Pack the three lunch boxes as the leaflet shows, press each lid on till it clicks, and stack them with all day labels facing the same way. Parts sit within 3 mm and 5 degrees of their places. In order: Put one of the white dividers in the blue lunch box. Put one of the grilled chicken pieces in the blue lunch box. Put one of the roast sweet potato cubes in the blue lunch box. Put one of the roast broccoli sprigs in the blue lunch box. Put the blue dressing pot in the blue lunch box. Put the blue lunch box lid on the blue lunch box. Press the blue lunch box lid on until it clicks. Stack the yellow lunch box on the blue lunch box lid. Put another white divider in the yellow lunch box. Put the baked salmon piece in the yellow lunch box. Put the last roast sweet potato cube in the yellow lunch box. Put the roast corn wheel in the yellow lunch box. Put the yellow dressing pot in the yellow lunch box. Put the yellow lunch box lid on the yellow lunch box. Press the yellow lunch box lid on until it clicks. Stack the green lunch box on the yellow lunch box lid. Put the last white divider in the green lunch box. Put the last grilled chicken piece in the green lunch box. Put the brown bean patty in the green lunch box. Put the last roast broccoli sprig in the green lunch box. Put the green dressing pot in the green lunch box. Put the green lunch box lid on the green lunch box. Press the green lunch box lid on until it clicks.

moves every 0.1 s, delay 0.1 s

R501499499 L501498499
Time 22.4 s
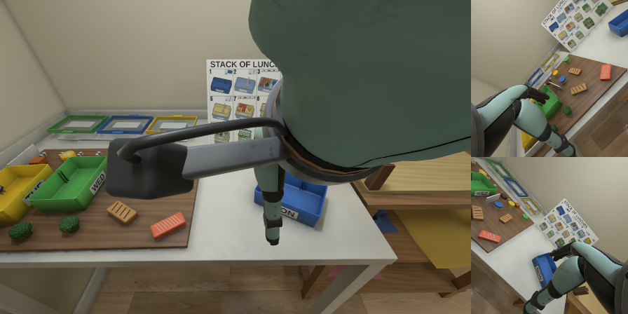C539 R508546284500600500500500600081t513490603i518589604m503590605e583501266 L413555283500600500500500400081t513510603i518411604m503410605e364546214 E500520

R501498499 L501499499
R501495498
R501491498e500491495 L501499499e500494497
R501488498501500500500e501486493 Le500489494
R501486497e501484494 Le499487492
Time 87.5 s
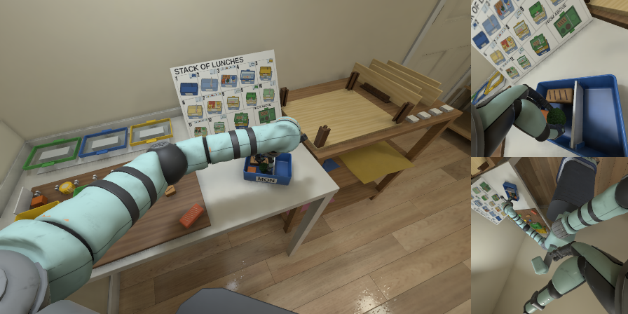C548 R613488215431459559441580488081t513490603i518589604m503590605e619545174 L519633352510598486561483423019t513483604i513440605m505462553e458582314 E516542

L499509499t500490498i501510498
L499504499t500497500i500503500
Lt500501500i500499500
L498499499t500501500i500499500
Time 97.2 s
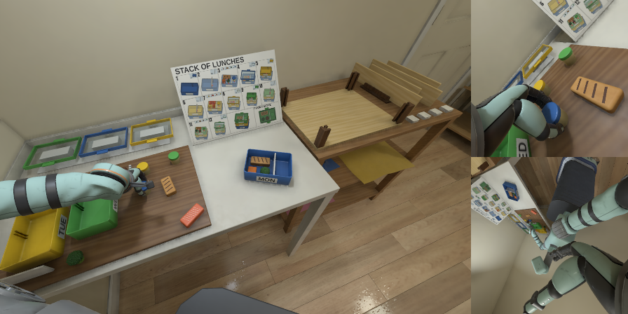C548 R613488216431459559442580488081t513490603i518589604m503590605e620545174 L418636334500600500532500405029t513481604i520439605m505440605e371563270 E516542

L500488500t500489498
L503476500
L514470502500503500500
L527470504500505500500
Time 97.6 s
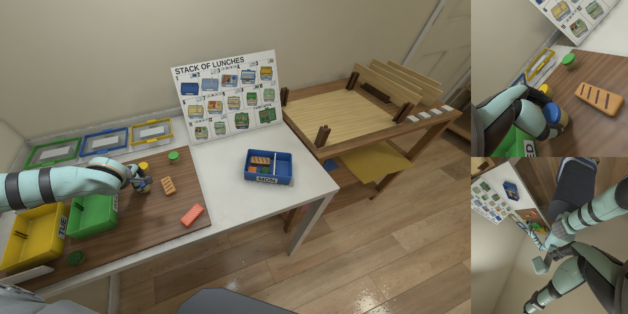C548 R613488216431459559442580488081t513490603i518589604m503590605e620545174 L420630334500600500532500405029t512482604i520440605m505441605e371559270 E516542

L538479507500506500500
L546491508500506500500
L550496508500506500500
L551497508500506500500
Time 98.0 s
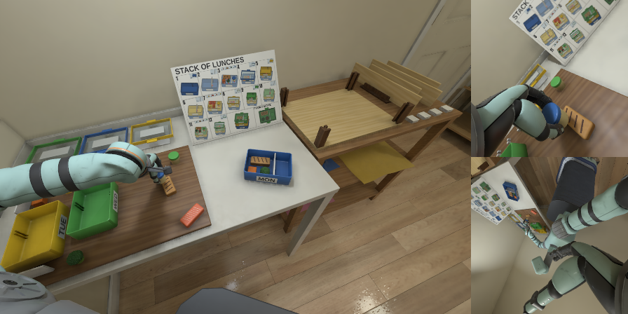C548 R613488216431459559442580488081t513490603i518589604m503590605e620545174 L437623337500600500523500403029t512482604i520440605m505441605e375567278 E516542

L551497508500506499500
L551497508500507499500
L551497507501507499500
L550496507501506500500
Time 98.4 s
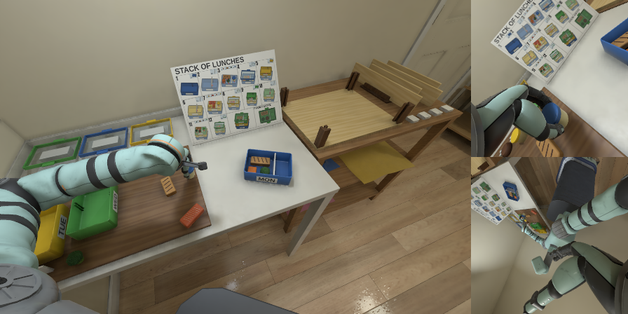C548 R613488216431459559442580488081t513490603i518589604m503590605e619545174 L460622341500600500514500401029t512482604i520440605m505441605e390582292 E516542

L550496508500506500500
L550497508500506499500
L549497508501506499500
L549497507501506499500
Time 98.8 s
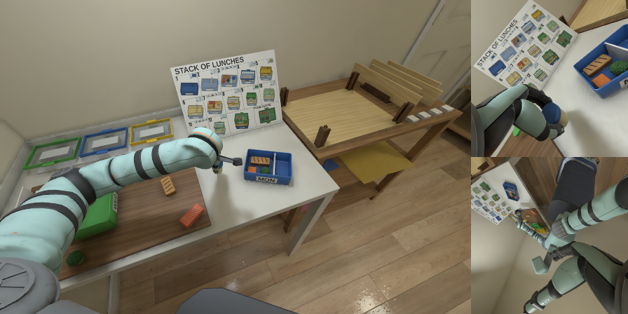C548 R613488216431459559442580488081t513490603i518589604m503590605e619545174 L483622345500600500505500400029t512482604i520440605m505441605e409589303 E516542

L550497507500507499500
L549497508500507499500
L549497508501506499500t502487498m500505499
L549497508501506499500
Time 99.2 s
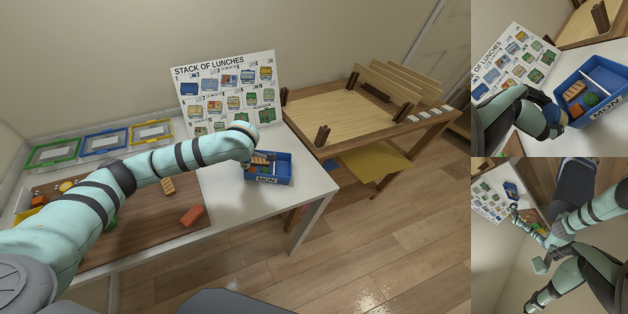C548 R613488216431459559442580488081t513490603i518589604m503590605e619545174 L505621348499600499495499400029t512482604i520440605m505441605e429591310 E516542

L548497508501506499500
L547497508500506498500
L541499507500505498500e536489502
L533502506501504499500e530490500
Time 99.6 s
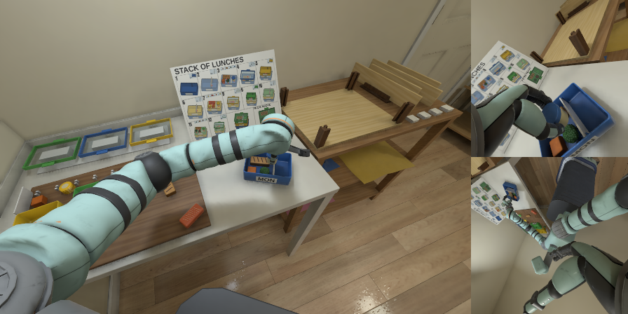C548 R613488215431459559442580488081t513490603i518589604m503590605e619545174 L527620352499600499486499401029t513482605i520440605m506441605e448588312 E516542

L521506504501503499500
L510508502
L502506501
hold
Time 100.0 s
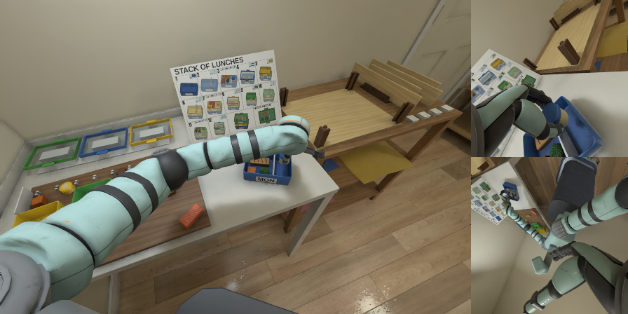C548 R613488216431459559441580488081t513490603i518589604m503590605e619545174 L535623353499600500483500402029t513482605i520440605m506441605e458586312 E516542

L498499500500501499500
hold
hold
L498505499
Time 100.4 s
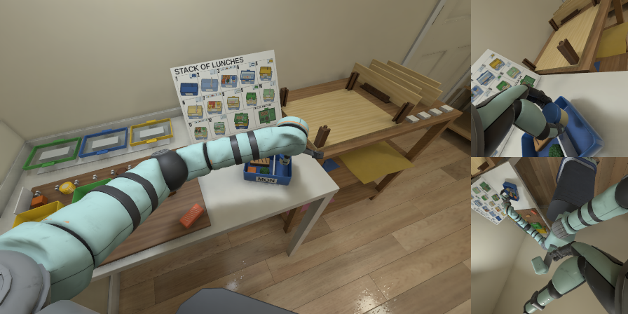C548 R613488216431459559442580488081t513490603i518589604m503590605e619545174 L535624354500600500482500402029t513482605i520440605m506441605e458586312 E516542

L498513499
L498519499
L498522499
L499519499
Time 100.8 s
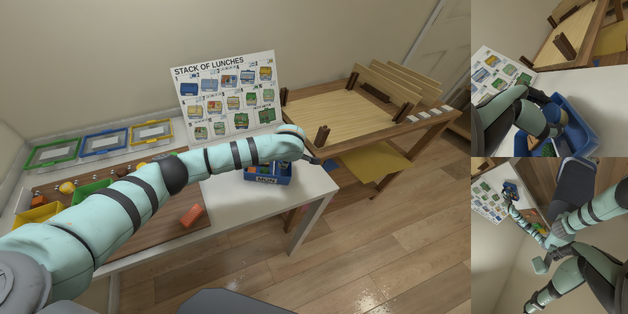C548 R613488216431459559442580488081t513490603i518589604m503590605e619545174 L535631354500600500482500402029t513482605i520440605m506441605e458588311 E516542

L499513499
L498510499
L498507500t500491498i500505499m500504499
L499503500t500497500i500502500m500501500
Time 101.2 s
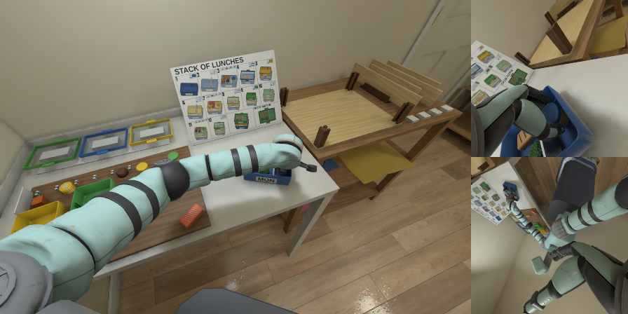C548 R613488216431459559442580488081t513490603i518589604m503590605e619545174 L535637354500600500482500402029t513482605i520440605m506441605e458591309 E516542

Lt500501500i500499500m500499500
Lt500501500i500499500m500499500
L499498499t500501500i500498500m500498500
Lt500502500i500497500m500497500
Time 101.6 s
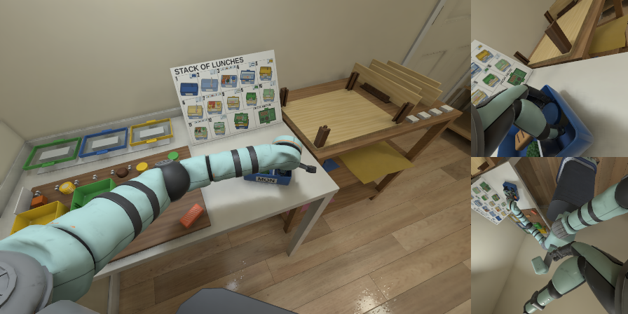C548 R613488216431459559442580488081t513490603i518589604m503590605e619545174 L535638354500600500482500402032t513484605i520438605m506439605e458591309 E516542

Lt500506500i500494500m500494500
Lt500507500i500493500m500493500
Li500496500
Lt500502500
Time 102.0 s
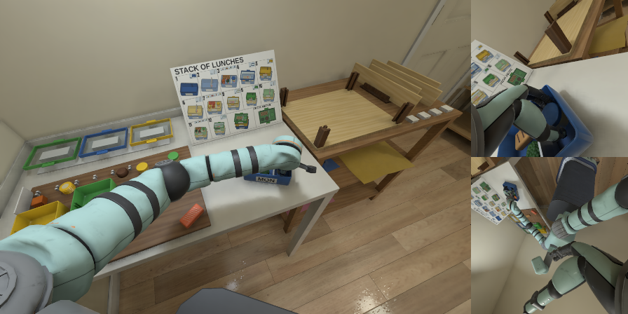C548 R613488216431459559442580488081t513490603i518589604m503590605e619545174 L535638354500600500482500402044t513489605i520432605m506433605e458591309 E516542

hold
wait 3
L499487499
L499476499e500490506
L498469499
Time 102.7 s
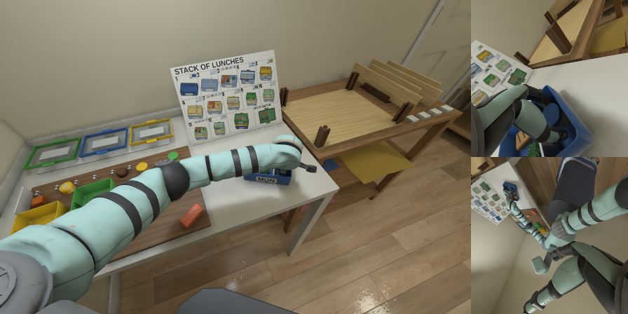C548 R613488216431459559442580488081t513490603i518589604m503590605e619545174 L535636354500600500482500402046t513490605i520432605m506431605e458591309 E516542

L495467500t500497500i500503500m500503500
L486473501497506501500t500491500i500509500m500509500
L475482503494513502500t500488500i500512500m500512500
L467490504493516502500t500494500i500506500m500506500
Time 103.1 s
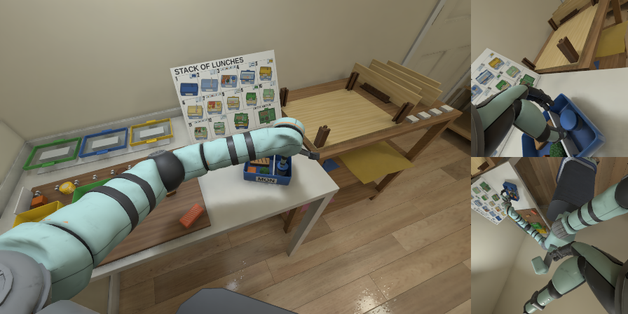C548 R613488216431459559441580488081t513490603i518589604m503590605e619545174 L532624354500600499478498402041t513487605i520435605m506434606e454586313 E516542

L462496504493517502500t500494499i499503500m500503499
L462499504493517503500t500498500i500502500m500503500
L462500504493517503500t500498500i500501500m500502500
L462499504493517504500t500494498i500504499m500504499
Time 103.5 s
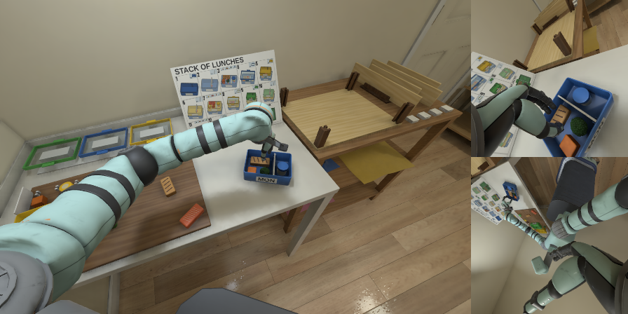C548 R613488216431459559442580488081t513490603i518589604m503590605e619545174 L518622355494599489455488411025t513479605i520442605m506442605e439584314 E516542

L463499504494517504500t500499500i500501500m500501500
L463499504494517504500t500495498i500503499m500503499
L462500504494516505500t500501501i500501501m500501501
L462500504495516506500t500498500i500501500m500501500
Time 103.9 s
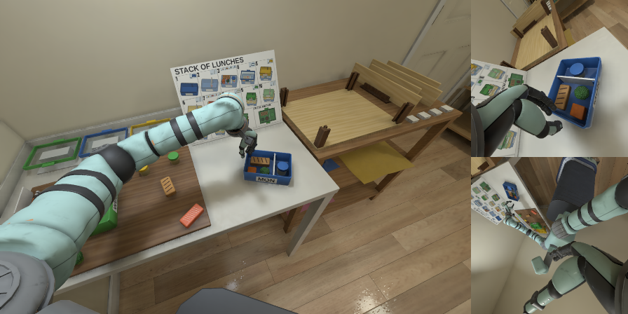C548 R613488216431459559441580488081t513490603i518589604m503590605e619545174 L501622357485597483435477427019t513476604i520444605m506445605e427582314 E516542

L463499504495517506500t500495499i499502499m500503499
L463499503495517506500t500501500i500501500m499500500
L463500503496516506500i500499500m500499500
L463500503496516507500
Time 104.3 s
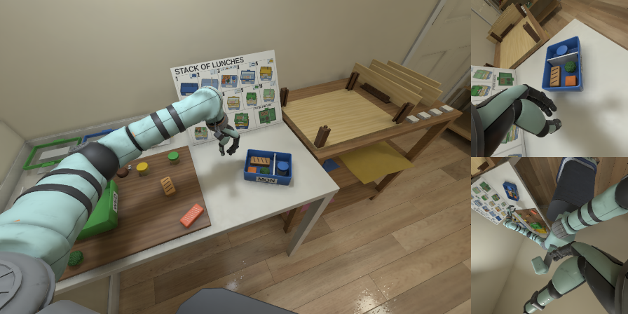C548 R613488216431459559441580488081t513490603i518589604m503590605e619545174 L485622359472594481422466448013t513473604i519447605m506447604e420579313 E516542

L463499503497517507500
L463499503497517507500
L464499503497516507500
L463499503498516507500
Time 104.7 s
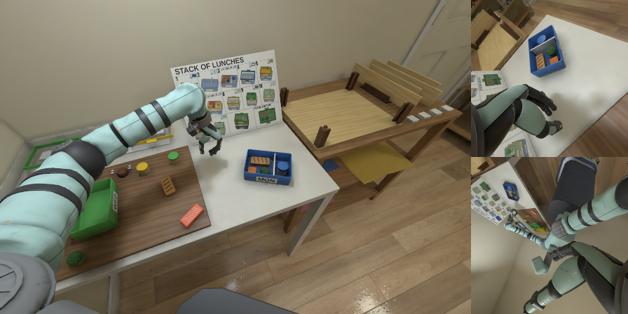C548 R613488216431459559442580488081t513490603i518589604m503590605e619545174 L469622361458590486415456471018t513476604i520445605m506445605e414577312 E516542

L463500502499517507500
L463500502499517508500
L463500502499516508500
L463500502500516508500
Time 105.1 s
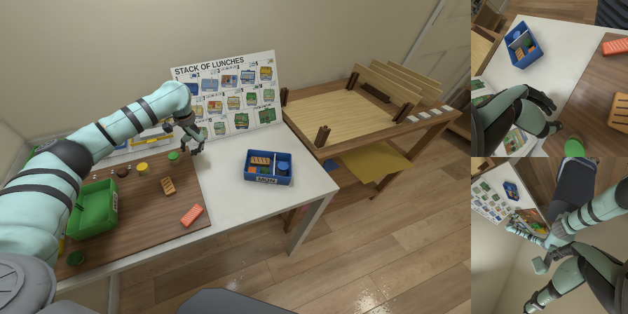C548 R613488216431459559442580488081t513490603i518589604m503590605e619545174 L452622362447585496416447494019t513476604i520445605m506445605e409575310 E516542

L463499502501516508500
L463499501501517507500
L463500501501517507500
L463500502502516507500
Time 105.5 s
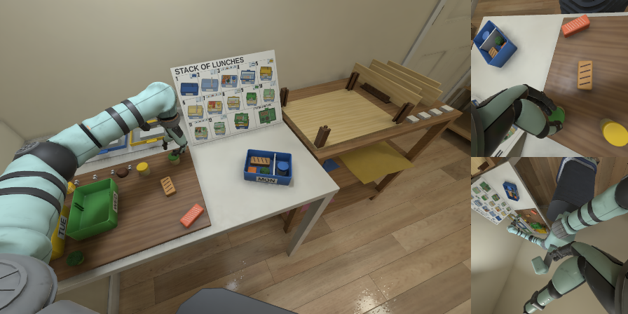C548 R613488216431459559442580488081t513490603i518589604m503590605e619545174 L436623364438578511423437514019t513476604i520445605m506445605e403573307 E516542

L463500502503516507500
L463500501503517507500
L462499501503517507500
L462499501504516507500
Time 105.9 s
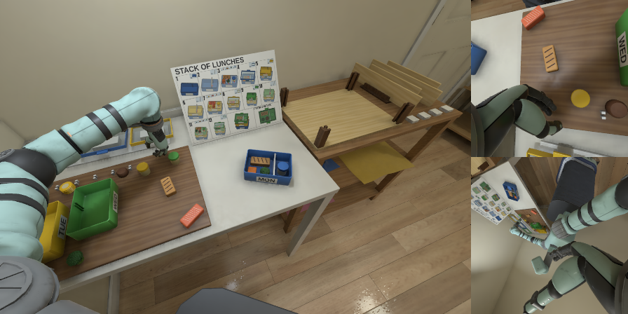C548 R613488216431459559442580488081t513490603i518589604m503590605e619545174 L420623366436571530436429530019t513476604i520445605m506445605e395573301 E516542

L462500501504516507500e482501482
L462500501504517506500
L462500501505517506500
L462500501506516505500
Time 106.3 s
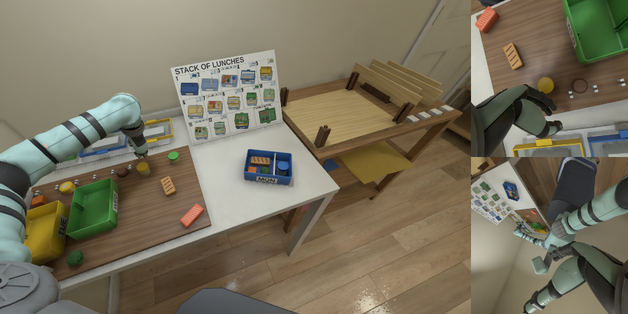C548 R613488216431459559442580488081t513490603i518589604m503590605e620545174 L403623367440562550452422540019t513476604i520445605m506445605e387572293 E516542

L461500501506516505500
L461499502506517505500
L461499502506517504500
L462500501506517504500
